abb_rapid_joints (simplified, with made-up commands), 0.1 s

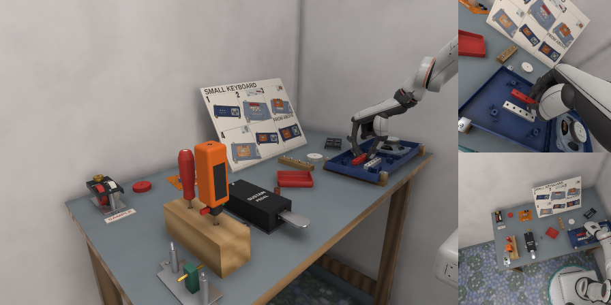R joints 26 -7 138 47 29 -81, 493 -102 40, 2 5 -100, 100 7 2, 11, tips 21 50 176, 34 82 178, 9 82 178, -14 60 80, -31 59 72. Torso joints 441. Camera 55 762 364, 77 -55 -33, -59 -80 -4
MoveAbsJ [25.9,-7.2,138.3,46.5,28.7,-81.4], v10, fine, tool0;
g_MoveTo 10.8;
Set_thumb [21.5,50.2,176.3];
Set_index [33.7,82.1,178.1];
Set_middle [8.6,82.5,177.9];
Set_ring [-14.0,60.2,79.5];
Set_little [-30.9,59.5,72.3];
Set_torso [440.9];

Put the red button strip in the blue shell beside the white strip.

MoveAbsJ [25.8,-6.9,138.5,47.5,28.3,-82.1], v40, fine, tool0;
g_MoveTo 0.0;
Set_thumb [23.3,65.2,171.5];
Set_index [32.7,74.5,176.0];
Set_middle [8.1,75.4,174.9];
Set_ring [-14.5,59.9,79.7];
Set_little [-30.3,59.4,72.2];
